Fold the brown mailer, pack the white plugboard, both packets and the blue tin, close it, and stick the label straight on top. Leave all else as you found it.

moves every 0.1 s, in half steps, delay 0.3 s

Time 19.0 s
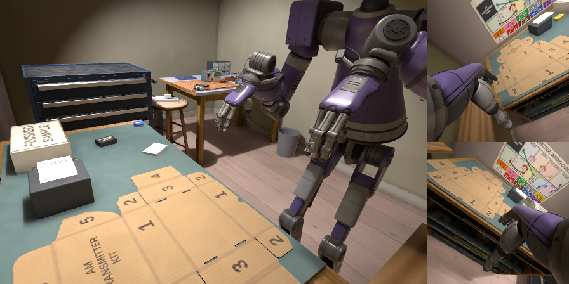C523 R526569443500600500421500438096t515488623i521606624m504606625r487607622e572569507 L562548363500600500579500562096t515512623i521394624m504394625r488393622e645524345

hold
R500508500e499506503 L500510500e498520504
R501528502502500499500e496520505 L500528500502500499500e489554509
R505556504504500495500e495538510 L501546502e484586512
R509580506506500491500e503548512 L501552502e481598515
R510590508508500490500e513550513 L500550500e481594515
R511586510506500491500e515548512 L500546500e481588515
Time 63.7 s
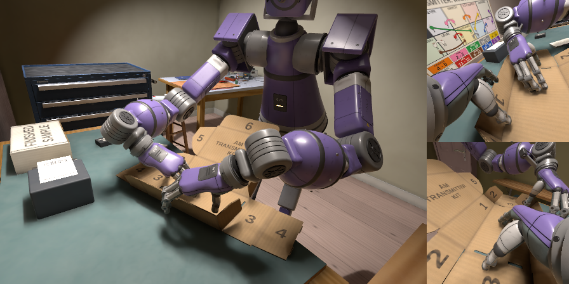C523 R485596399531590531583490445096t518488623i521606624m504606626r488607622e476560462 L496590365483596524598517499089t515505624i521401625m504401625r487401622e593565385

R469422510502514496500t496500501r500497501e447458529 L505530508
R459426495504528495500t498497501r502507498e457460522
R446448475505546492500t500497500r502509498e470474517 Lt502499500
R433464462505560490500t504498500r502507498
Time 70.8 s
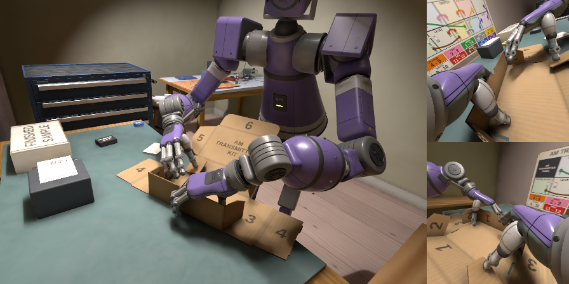C523 R490586400543581459473469409096t516490624i521606624m504606625r487607621e483576513 L499594369486596523599515498087t514504624i521402625m504403625r488408622e595566386

R439432520500522500500t499498500
R440456540499516498500
R449486561496506498500
R471522570492498495500
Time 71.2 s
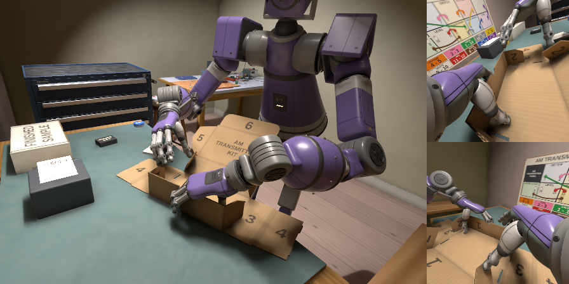C523 R480574402537581454460469414096t516489623i521606624m504606625r488607621e480574513 L499594369486596523599515498087t514504624i521402625m504403625r488408622e595566386

R500552571485494491500e545490597
R516554551485496491500e552500574
R511532524490498495500
hold
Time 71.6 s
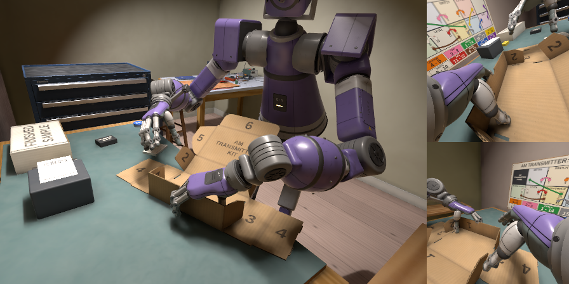C523 R474576415540576449459465416096t515488623i521606624m504606625r488607621e483570529 L499594369486596523599515498087t514505624i521402625m504403625r488408622e595566386

hold
hold
hold
hold
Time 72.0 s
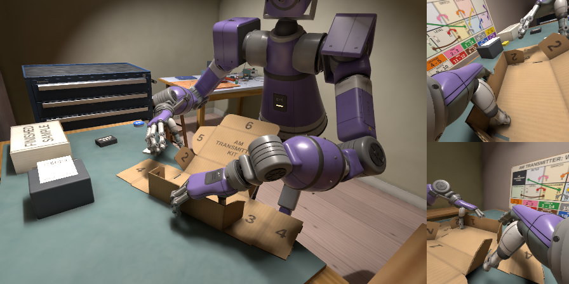C523 R476580418542573445458462417096t515488623i521606624m504606625r488607621e487570534 L499594369486596523599515498087t514504624i521402625m504403625r488408622e595566386

hold
R517534501491496494500
R533562500482492487500
R545554493478494483500
R543524482475498483500
R523494476475496483500
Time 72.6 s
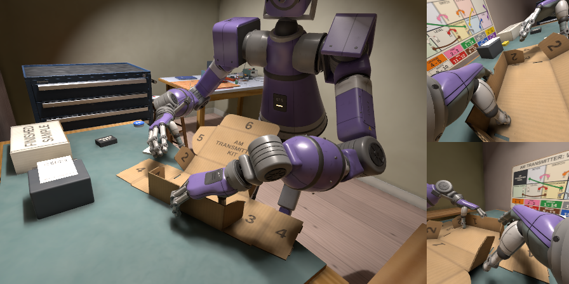C523 R479586419546568443459459419096t515488623i521606624m504606625r488607621e490572535 L499594369486596523599515498087t514504624i521402625m504403625r488408622e595566386

R498476475479492482500
R482470471482486483500
R480476468485482481500
R480482465490480480500t501503501
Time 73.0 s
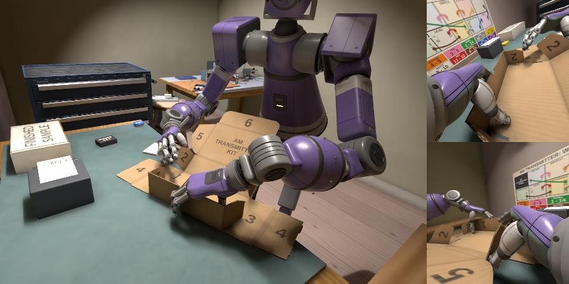C523 R485587415555553435457451424096t514486622i521606624m504606625r488607621e498577532 L499594369486596523599515498087t514504624i521402625m504403625r488408622e595566386

R482486464495480482500
R487496473506486484500t501505502
R491506482519494485500
R494512490526498488500t502508502
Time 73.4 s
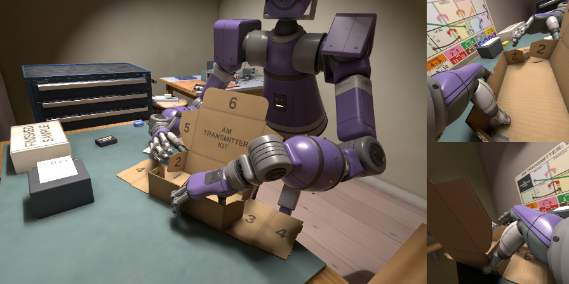C523 R482581408571537440460450423096t514484622i521606624m504606625r488607621e493581518 L499594369486596523599515499087t514504624i520402625m504403625r488408622e595566386

R495514489527500487500
R497514488527500487500t501509502
R495514489526500488500
R496514493517500494500
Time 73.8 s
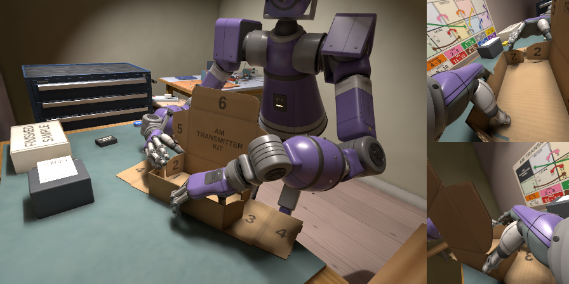C523 R481583406577538448459466415096t515486622i521606624m504606625r488607621e486577516 L499594369486596523599515499087t514504624i520402625m504403625r488408622e595566386

R497514495510500496500r495498501
Rt500503501r493498501
Rt500502500r492498502
Rr491498502
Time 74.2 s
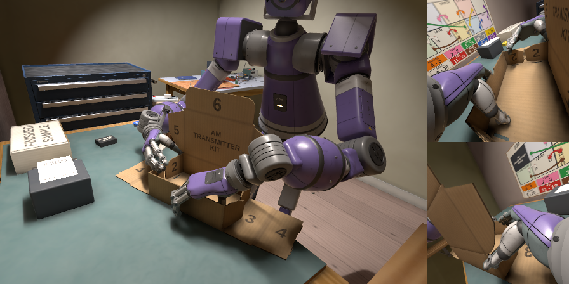C523 R480583405578540452458476412096t516490623i521606624m505606625r493608621e482575516 L499594369486596523599515499087t514504624i520401625m504403625r488408622e595566386

hold
Rt500503501r490497501
Rr490496501
Rt500503501r489496501
Rt500504501
Rr490497501
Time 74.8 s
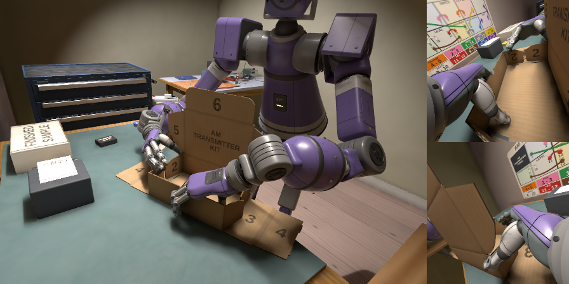C523 R480583405578540451458475413096t516489623i521606624m505606625r492607621e482575516 L499594369486596523599515499087t514504624i520401625m504403625r488408622e595566386

Le503524524
Rr489497501 Le493534538
Le484540546
Rr489497502 Le480538551
Rr488497502 Le485532543
